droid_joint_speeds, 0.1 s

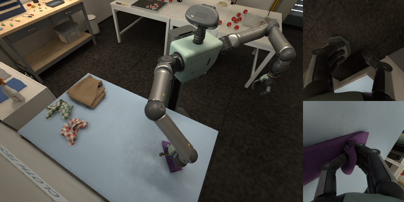R joints 99 45 -135 79 -76 38 -45, 423 -381 836, -51 17 -84, -80 28 53, 6, tips 0 -16 145, 23 1 146, 0 8 148, -23 1 146. L joints 146 73 -143 121 -84 12 -62, 406 420 994, 0 0 -100, 97 -23 0, 43, tips 0 31 145, 23 -30 146, 0 -30 147, -23 -30 147. Torso joints 726. Base. Camera 649 -659 1824, -53 29 -80, 48 88 0

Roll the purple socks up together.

[-0.01, -0.01, 0.00, -0.02, 0.00, 0.01, 0.00, 1.00, 0.000, 0.000, 0.000, 0.000, 0.000, 0.000, 0.000, 0.000, 0.000, 0.000, 0.000, 0.000, -0.01, -0.01, 0.00, -0.01, 0.01, 0.00, 0.00, 0.65, 0.000, 0.000, 0.000, 0.000, 0.000, 0.000, 0.000, 0.000, 0.000, 0.000, 0.000, 0.000, 0.000, 0.000, 0.000, 0.00]
